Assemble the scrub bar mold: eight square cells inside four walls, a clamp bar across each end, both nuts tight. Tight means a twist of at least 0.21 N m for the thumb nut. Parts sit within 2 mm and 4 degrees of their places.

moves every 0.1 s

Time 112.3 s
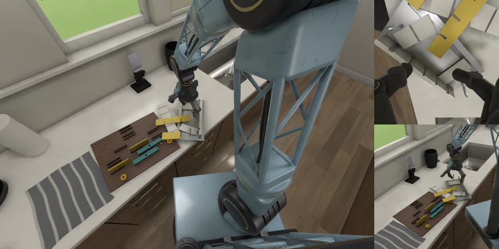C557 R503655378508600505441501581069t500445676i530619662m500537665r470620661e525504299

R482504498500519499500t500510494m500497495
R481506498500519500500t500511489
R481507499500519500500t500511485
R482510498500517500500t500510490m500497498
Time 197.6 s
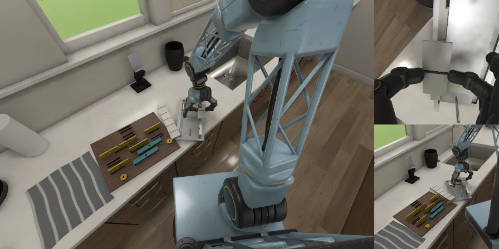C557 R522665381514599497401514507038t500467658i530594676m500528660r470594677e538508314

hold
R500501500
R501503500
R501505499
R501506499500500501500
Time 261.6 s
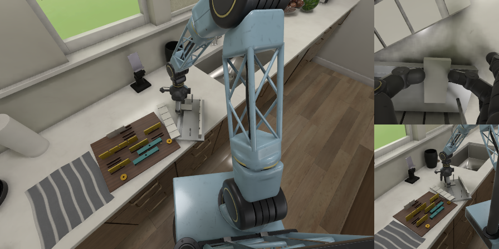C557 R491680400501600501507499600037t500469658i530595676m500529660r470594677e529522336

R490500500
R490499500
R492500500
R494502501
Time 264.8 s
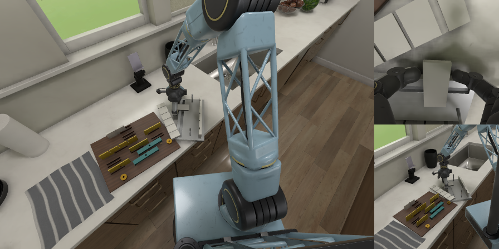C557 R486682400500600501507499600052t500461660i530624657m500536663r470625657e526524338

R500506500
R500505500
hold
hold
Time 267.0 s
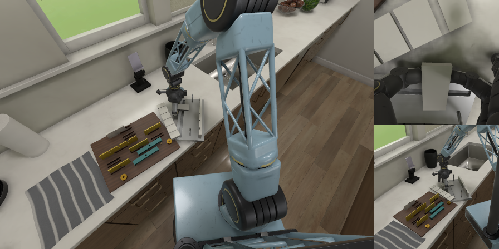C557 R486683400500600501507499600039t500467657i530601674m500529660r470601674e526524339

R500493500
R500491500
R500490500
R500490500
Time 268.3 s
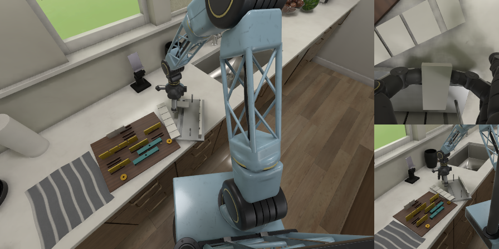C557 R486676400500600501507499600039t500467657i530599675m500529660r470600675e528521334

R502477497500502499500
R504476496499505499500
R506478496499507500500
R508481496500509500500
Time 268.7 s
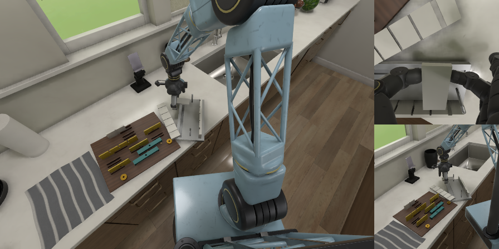C557 R488667399501600500513500599039t500467657i530599675m500529660r470600675e529516328

R511484496500512500500
R512487495500514500500
R514490496499517500500
R516493496499518500500
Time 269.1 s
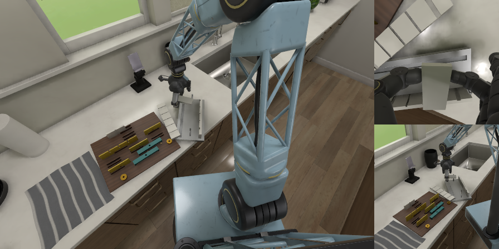C557 R492661397501600500532499595039t500467657i530599675m500529660r470600675e531512322

R516494496500519500500
R516495496500519500500
R516495496500519500500
R517496496500519500500
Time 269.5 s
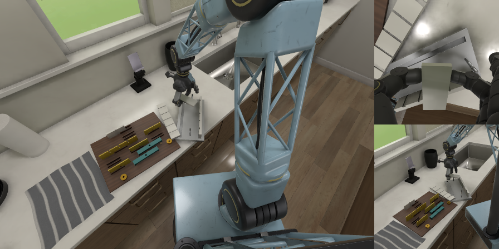C557 R499659395500600500556500583039t500467657i530599675m500529660r470600675e532510318

R517497496500520500500
R516497495499520500500
R517499495499519499500
R517500495500519499500
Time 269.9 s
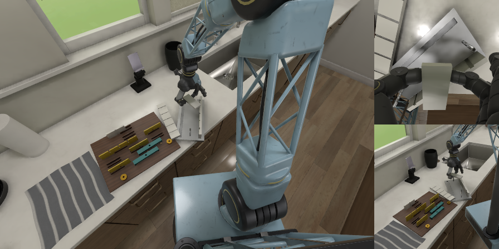C557 R505658393500600499577500564039t500467657i530599675m500529660r470600675e532509315

R517501495500519499500
R516502494499519499500
R516503495499520498500
R516504495500520498500
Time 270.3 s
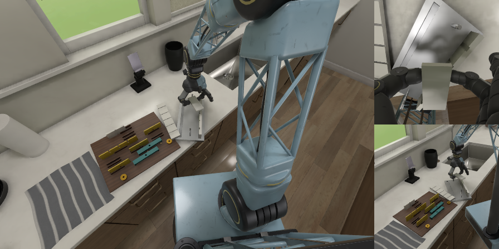C557 R512659391502600499592499540039t500467657i530599675m500529660r470600675e532508313

R516504494500519499500t500509497i500500499m500482492
R516504494499519499500
R515506495499518499500
R514508496500517498500i500496501e502501503
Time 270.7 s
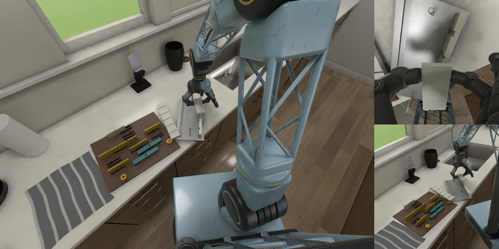C557 R518661389503600497599498514039t500467657i530599674m500529660r470600675e532508312

R514509496500516498500e502501504
R513509496500515499500e500502504
R508512497499510500500
R504515498500505499500
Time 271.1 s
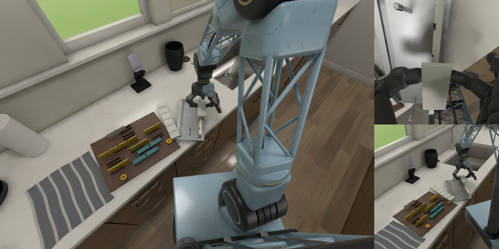C557 R523665387503600497600496494039t500467657i530595676m500529660r470600675e532508314

R502513500
R500507499500500500500
hold
R500500500
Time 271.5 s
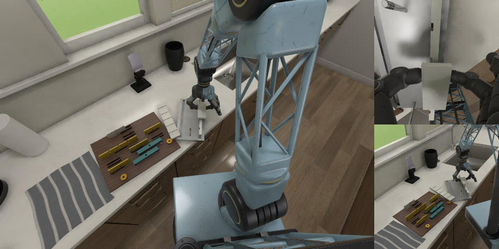C557 R524668387504600496600496493039t500467657i530595676m500529660r470600675e532510317

hold
R500500500
hold
R500501500
R500503500
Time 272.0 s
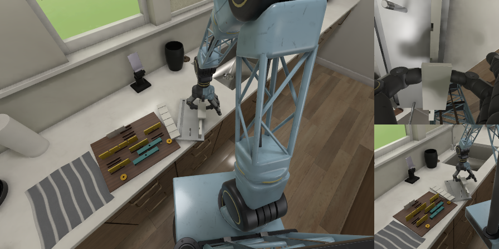C557 R524669387504600497600496493039t500467657i530595676m500529660r470600675e531510317

R500505500
R500506499500501501500
R499506499
R500506499
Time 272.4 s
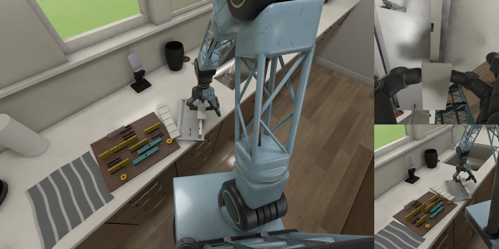C557 R523671387503600497600497492039t500467657i530595676m500529660r470600675e531510318

R500506500
R500506500
R500505500
R500503500
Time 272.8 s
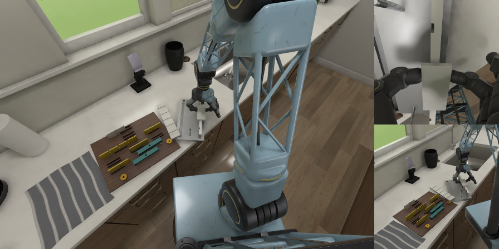C557 R523673387503600497600497492039t500467657i530595676m500529660r470600675e531511320

R500499500
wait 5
Rt500506498m500488495
Rt500502500m500496499
Rt500499500m500500501
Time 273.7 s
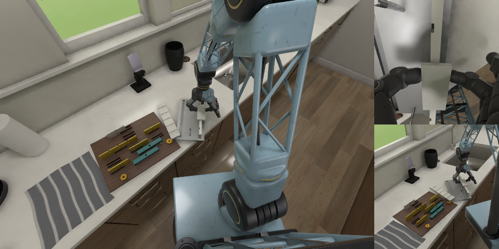C557 R523673387503600497600497492040t500466658i530595676m500529660r470600675e531511320

Rm500501500
Rt500499500
Rm500500499
Rt500497501i500502499m500503500r500502499
Rt500494504i500512494m500507503r500510494
Ri500520489m500508503r500514491
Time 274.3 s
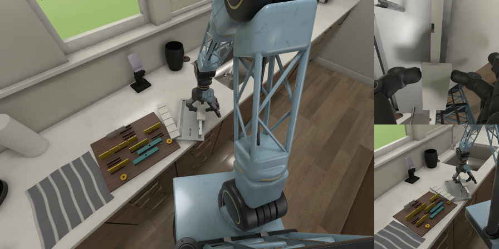C557 R523673387503600497600497492050t500462660i530601673m500535662r470605672e531511320

Rt500498501m500504502r500514491
Rt500501500i500514490r500513490
Ri500512491m500499500r500511491
Rt500501500r500505495
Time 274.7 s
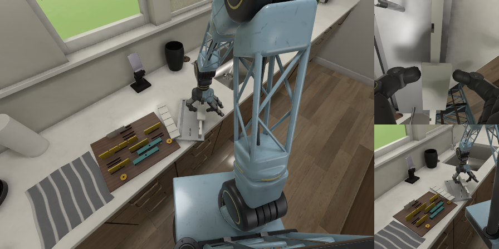C557 R523673387503600497600497492053t500461661i530620661m500537663r470617663e531511320

Rr500509492
Ri500503497r500509492
hold
Rr500505496
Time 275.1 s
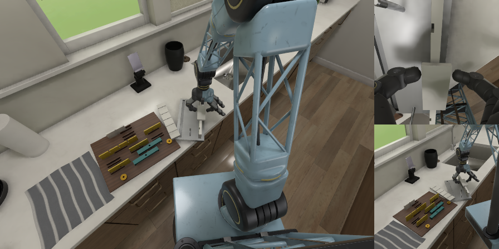C557 R523673387503600497600497492052t500462661i530624657m500537663r470623658e531511320

Rt500497504m500502504
Rt500496506m500504506r500501499
hold
hold
Rm500500501
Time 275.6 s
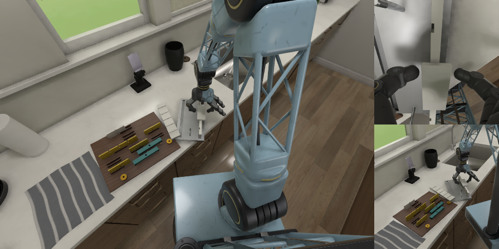C557 R523673387503600497600497492060t500457667i530624657m500541669r470625657e531511320

hold
hold
hold
R500495500
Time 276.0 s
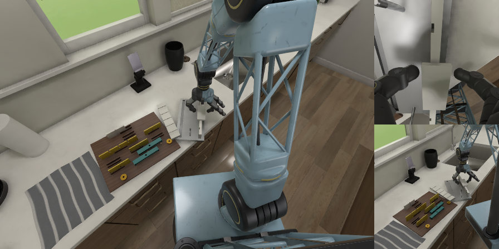C557 R523673387503600497600497492060t500458667i530624657m500541669r470625657e531511320

R500490500
R501481500
R501475500
R500471500
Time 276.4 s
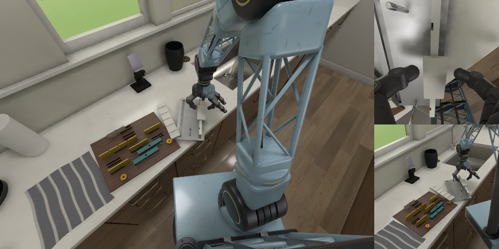C557 R524665387503600497600497492060t500458667i530624657m500541669r470625657e532509315

R499472500
R500478500
R500485500
R500493500
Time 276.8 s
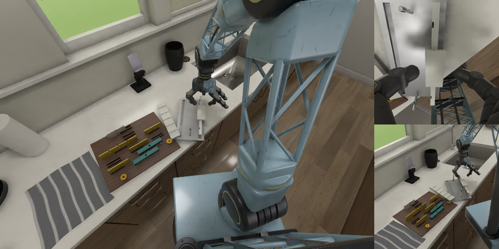C557 R523656387503600497600497492060t500458667i530624657m500541669r470625657e534506308

R500498500
hold
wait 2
Rt500497502i500499502m500502502r500498502
Rt500485509i500491508m500509506r500490508
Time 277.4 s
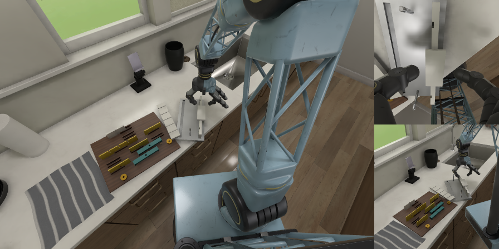C557 R523656387503600497600497492061t500457667i530625657m500541669r470625657e534506308

Rt500467511i500479515m500525510r500480514
Rt500461509i500470519m500538509r500471518
Rt500466503i500474515m500535504r500475514
Ri500484508
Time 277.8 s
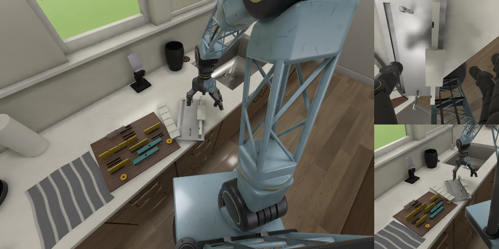C557 R523657387503600497600497492135t500419679i530598675m500578680r470598675e534506308

Rm500512497
Rt500493497m500507498r500497501
Rt500496498
Rt500500498i500496500m500497500r500496500
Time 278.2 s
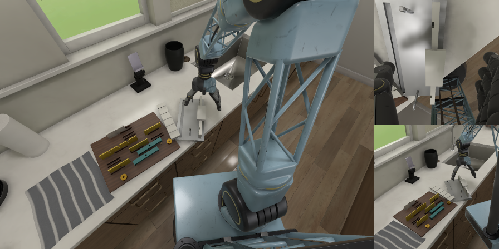C557 R523656387503600497600497492152t500409676i530591678m500590678r470591678e534506308

R501499500500500501500t500505499i500493500m500491500r500493500
R502499499500500502500t500509500i500490500m500488500r500490500
R504498499500500504500t500510500i500490500m500489500r500490500
R506498498501500506500t500510500i500490500m500490500r500489500
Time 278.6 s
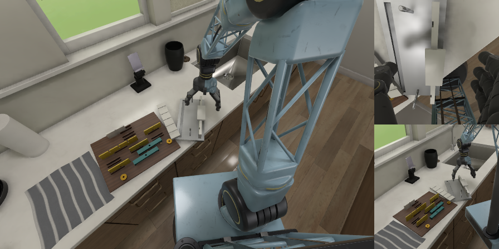C557 R524656386500600497600500492138t500417676i530580678m500578678r470580678e535505308

R508497497501500509500t500508500i500489500m500489500r500489500
R509496496501500510500t500507500i500489500m500489500r500489500
R510495496501500510500t500506500i500489500m500488500r500489500
R509496496501500510500t500507500i500489500m500489500r500489500
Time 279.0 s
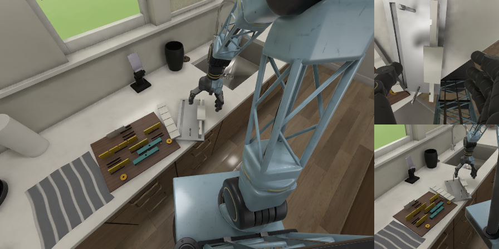C557 R527655385488599498599512492116t500426676i530567678m500565678r470567678e541504305

R509496497501500510500t500507500i500489500m500488500r500489500
R510497497501500510500t500508499i500489500m500488500r500489500
R510497496501500510500t500509499i500489500m500488500r500488500
R509496496501500510500t500510500i500489500m500488500r500488500
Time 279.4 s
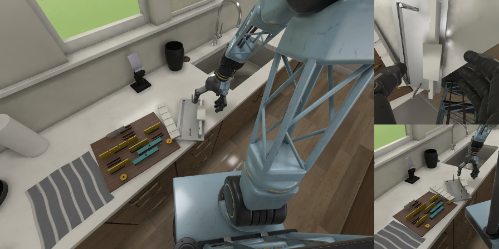C557 R530653383474597500596526492093t500434676i530554678m500551678r470554678e547503303

R509496497501500510500t500510500i500488500m500488500r500488500
R509497497501500510500t500511500i500488500m500488500r500489500
R509497496501500510500t500511500i500488500m500488500r500488500
R510497496501500510500t500510500i500488500m500488500r500488500
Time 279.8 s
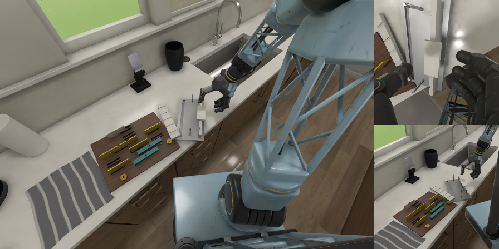C557 R534652382461592502592539493069t500446676i530541678m500537678r470540678e551503303

R510497496501500510500t500510500i500488500m500488500r500488500
R509498497501500510500t500511500i500488500m500495500r500489500
R507499497501500510500t500512500i500494500m500495500r500494500
R506501498501500510500t500512500i500496500r500496500
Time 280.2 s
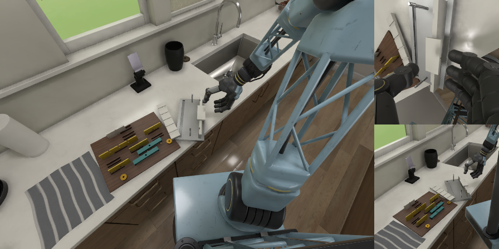C557 R537651381448586503585552494047t500457676i530527678m500528678r470528678e556504305

R506503498501500510500t500512500
R505504499500500510500m500499500
R504505499500500510500t500504499i500497499m500498499r500497499
R503508499501500510500i500499500m500500499r500499500
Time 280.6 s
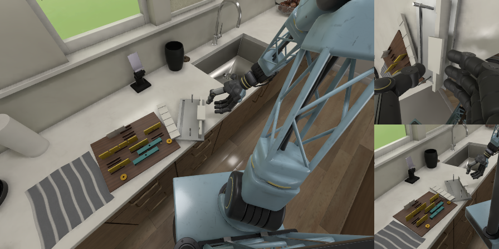C557 R538652380437578504577563494035t500468676i530526678m500525678r470526678e561506310

R502510499501500510500t500504500m500501500
R501510499500500510500t500504499i500499500m500499500r500499500
R500510501500500510500t500510498i500495499m500496500r500496499
R500510501501500510500t500501500i500501500m500500501r500501500
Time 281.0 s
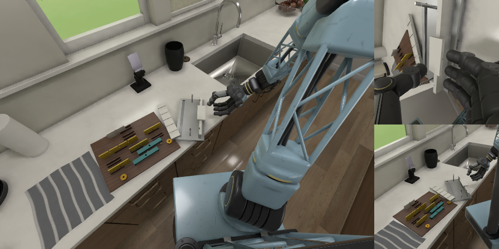C557 R538656380427568505568573495029t500472675i530524678m500524678r470524678e568511318

R501511500501500510500t500501501i500501500
R501511500501500510500t500498501m500502500
R501511500500500510500m500501500r500501500
R500510500500500510500i500501500
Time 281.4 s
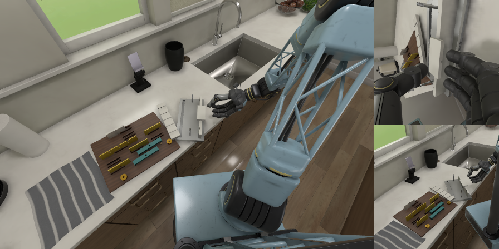C557 R538660380418557505557582496029t500472676i530525678m500525678r470525678e576518326

R500511500501501509500
R499511500501501508500
R498512499501500507500
R497512500500500506500
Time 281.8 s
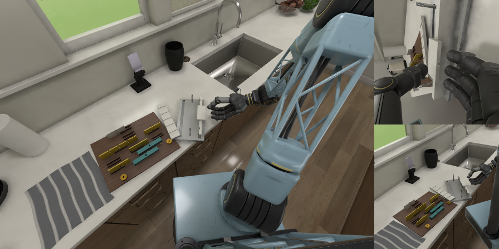C557 R538664380412547507547588497030t500472676i530526678m500525678r470525678e583525334

R496512500500500506500
R496511500500500504500
R495510500
R496508500
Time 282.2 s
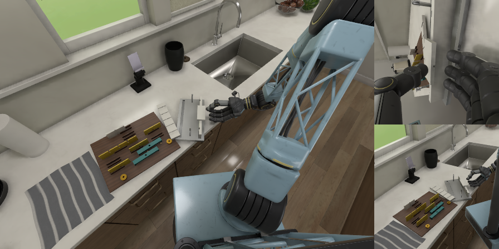C557 R536669380410542506542591497030t500472676i530526678m500525678r470525678e587530339

R497505500
hold
hold
hold
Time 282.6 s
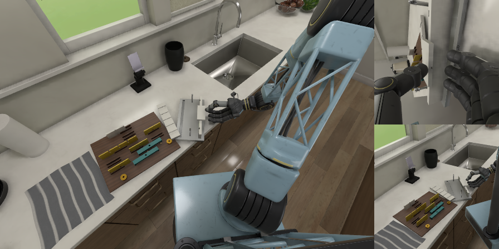C557 R535670380410542506542591497030t500472676i530526678m500525678r470525678e587531340

R498500500
R496499500
R494499500
R494499500
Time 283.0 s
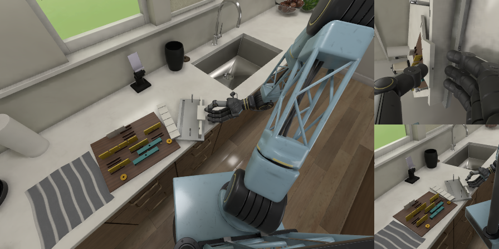C557 R534670380410542507542591497030t500472676i530526678m500525678r470525678e587531340

R494499500
R494499500
R493500500
R494500500
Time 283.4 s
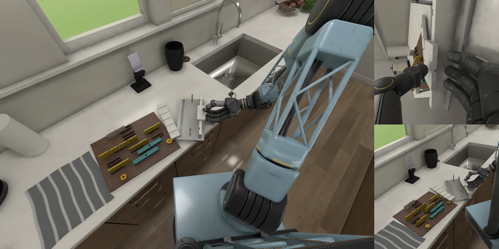C557 R532670380410543507542590497030t500472676i530526678m500525678r470525678e586531340

R494500500
R494499500
R493500500
R494500500
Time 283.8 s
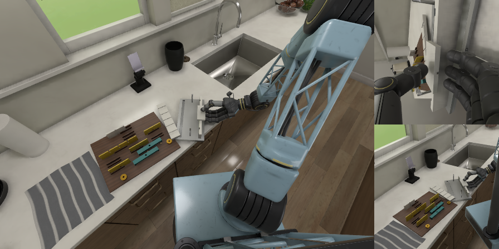C557 R529670380410543506542590497030t500472676i530526678m500525678r470525678e585530340

R494500500
R495499501
hold
R500500500
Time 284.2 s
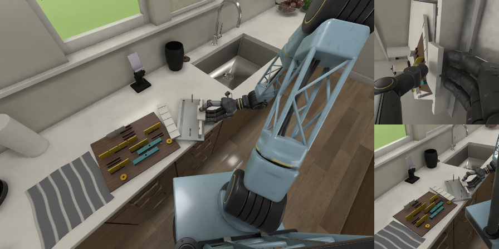C557 R527669381410543506542591497030t500472676i530526678m500525678r470525678e584530340

hold
hold
Rt500501500i500498500m500498500r500499500
Rt500504500i500495500m500495500r500495500
Rm500495500
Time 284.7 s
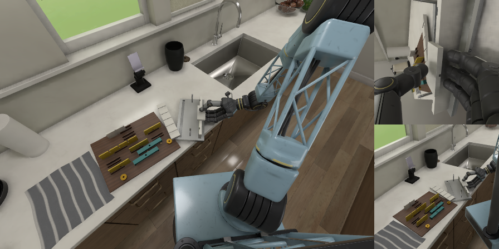C557 R527670381410543507542591497027t500473676i530524678m500524678r470524678e584530340

Rt500504500i500495500m500495500r500495500
Rt500504500i500495500m500495500r500495500
Rt500504500i500495500m500495500r500495500
Rt500504500i500495500m500495500r500495500
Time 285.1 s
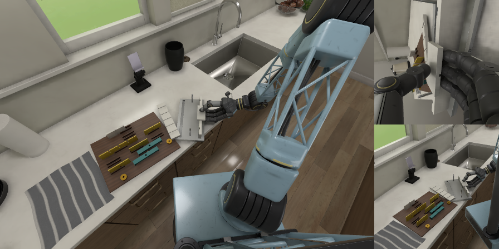C557 R527670381410543507542591497017t500478676i530518678m500518678r470518678e584530340

Rt500504500i500495500m500495500r500495500
Rt500504500i500495500m500495500r500495500
Rt500504500i500495500m500494500r500495500
Rt500499500i500495500m500494500r500495500
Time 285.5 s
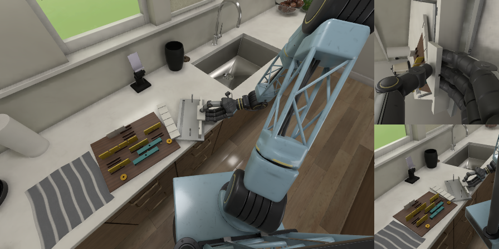C557 R527670381410543507542591497009t500481676i530513678m500513679r470513678e584530340

Rt500505498i500497499m500497499r500498499
Rt500516493i500493497m500493496r500493497
Rt500527487i500489495m500489494r500489495
Rt500529485i500487494m500486493r500487494
